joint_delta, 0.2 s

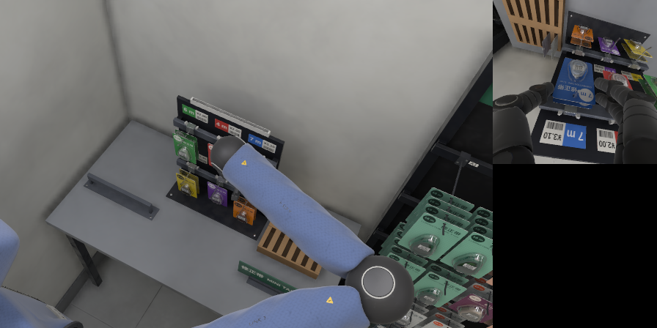R joints 123 48 -113 125 -71 -13 65, 763 -235 365, 54 1 -84, -15 99 -8, 74, tips 0 -49 176, 15 44 178, -15 50 178. Torso joints 631. Base. Camera 31 -493 1533, 53 20 -82, 45 -89 8

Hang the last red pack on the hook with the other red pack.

R500500500500500500500509t500495500i500507500m500503500 B500500500
